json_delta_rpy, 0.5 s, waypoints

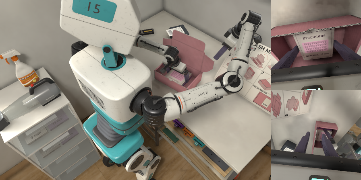R 592 -187 261, -3 34 -94, -100 -8 0, 45. L 496 -6 38, 31 3 -95, -9 100 0, 128. Base. Camera -260 -551 1081, 37 50 -78, 72 -69 -9

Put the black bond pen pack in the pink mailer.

{"right": {"position": {"x": -0.2, "y": -0.2, "z": -0.1}}, "left": {"position": {"x": -9.3, "y": 34.8, "z": 83.2}, "rotation": {"roll": 0.7, "pitch": -1.4, "yaw": 2.3}}, "base": {"forward": 0.2, "left": -0.1, "turn_left": 0.0}}
